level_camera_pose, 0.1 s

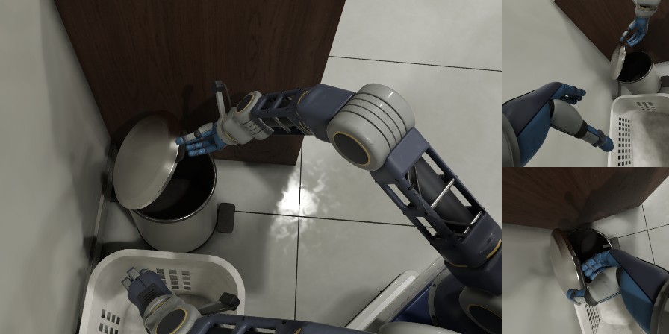R -90 1152 535, -93 33 -18, 26 91 33, 38, tips 13 14 105, 18 65 106, 3 65 105, -10 65 102. L -106 962 165, 0 100 0, 66 0 -76, 81, tips 13 10 103, 18 -89 104, 3 -89 105, -11 -90 102. Camera 1713, 4 92 38, 100 -5 0
R478788384407533482526591533038t500500500i500500500m500500500r500500500 L474740291500600500566500424081t500500500i500500500m500500500r500500500

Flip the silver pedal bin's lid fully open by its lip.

R467779385406527481520592534038i500498500 L474741291500600500566500424081
